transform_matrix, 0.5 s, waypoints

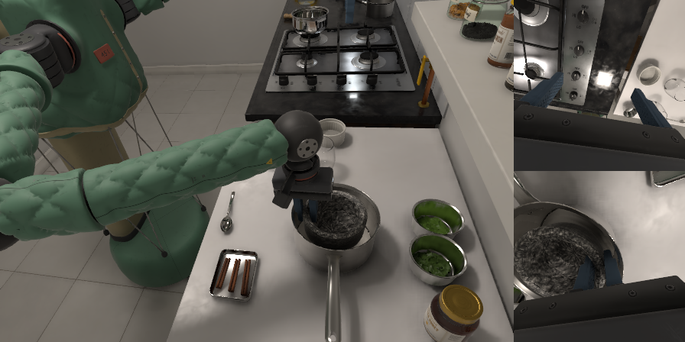R 824 -493 957, 8 -1 -100, -99 9 -8, 16. L 904 98 1177, 0 0 -100, 0 -100 0, 110. Camera 857 -945 1507, -20 71 -67, 98 18 -11
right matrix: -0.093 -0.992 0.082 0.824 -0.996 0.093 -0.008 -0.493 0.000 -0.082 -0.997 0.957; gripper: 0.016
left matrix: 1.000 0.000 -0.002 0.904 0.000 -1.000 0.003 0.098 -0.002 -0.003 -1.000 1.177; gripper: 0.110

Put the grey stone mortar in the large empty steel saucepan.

right matrix: -0.092 -0.992 0.087 0.827 -0.996 0.092 -0.009 -0.493 0.000 -0.088 -0.996 0.955; gripper: 0.027
left matrix: 1.000 0.001 -0.002 0.903 0.001 -1.000 0.003 0.098 -0.002 -0.003 -1.000 1.177
